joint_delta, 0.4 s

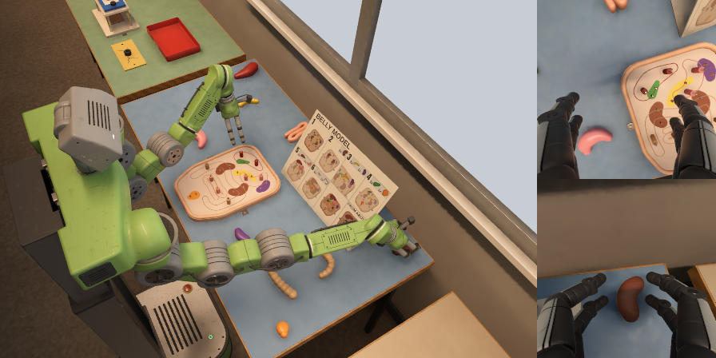R joints 14 48 28 16 23 -58 94, 837 -362 60, 67 -6 -74, -10 -100 0, 55, tips 18 -35 146, 18 35 146, -18 35 146, -18 -36 146. L joints 17 2 86 38 110 165 162, 541 320 148, 13 -4 -99, -32 -95 -1, 126, tips 18 74 147, 18 -74 147, -18 -74 147, -18 74 147. Torso joints 605. Base. Camera 87 -745 1316, 30 53 -79, 87 -49 0

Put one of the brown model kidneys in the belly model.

R501538416492492567461501t500500500i500500500m500500500r500500500 L500499501499500500499500 B500500500
